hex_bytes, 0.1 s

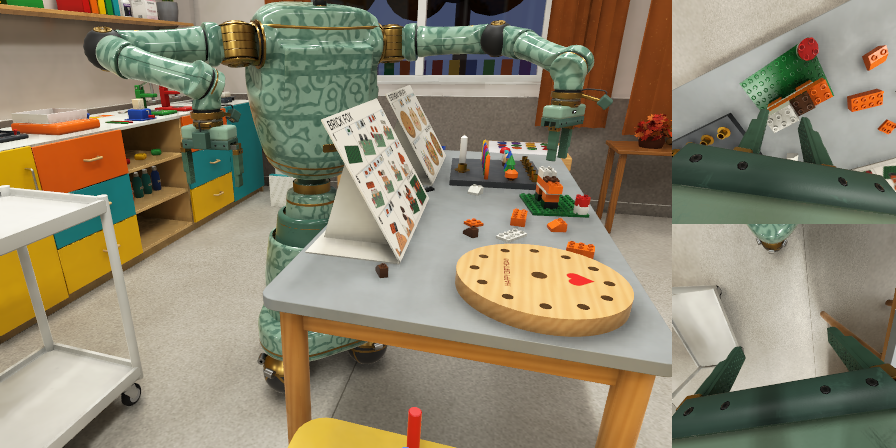R -278 258 985, 0 100 1, 96 0 -26, 110. L 548 239 1108, 0 100 0, -81 0 -58, 41. Base. Camera 1110, -1 35 94, 100 1 0

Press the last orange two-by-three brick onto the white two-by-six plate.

800800800800800800000800800800800800800A178317D0806
